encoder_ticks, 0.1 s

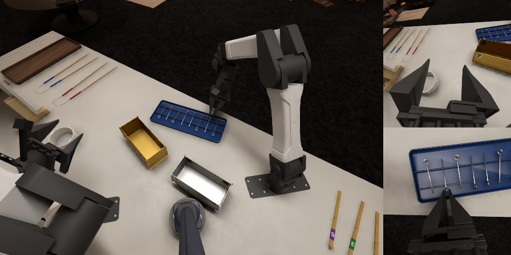R joints 12 37 89 72 65 34, 348 -142 825, -35 35 -87, 46 87 17, 9. L joints -60 -44 156 52 26 83, 264 312 950, 84 -34 -43, -51 -78 -37, 75. Camera -75 -1 1394, 55 -8 -83, -15 -99 0
2187,2468,3055,2862,2790,2436,9,1360,1551,3824,2643,2349,2990,75

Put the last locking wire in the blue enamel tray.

2181,2459,3045,2894,2793,2435,31,1360,1551,3824,2643,2349,2990,75
